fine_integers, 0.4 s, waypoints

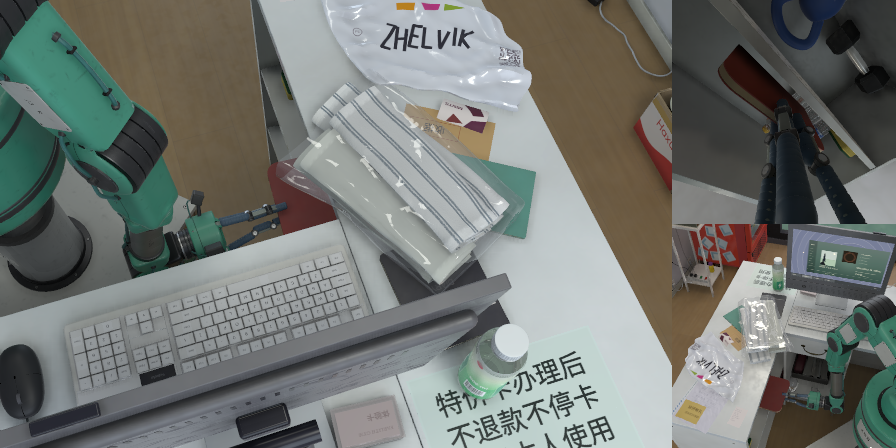R 262 -491 532, 75 -66 0, 0 0 -100, 19. Camera -318 -881 1969, 38 17 -91, 45 -89 2
26197,-49120,53208,-7800,17176,-17086,1946

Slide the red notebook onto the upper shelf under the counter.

28701,-51584,51839,-7780,17115,-17128,30
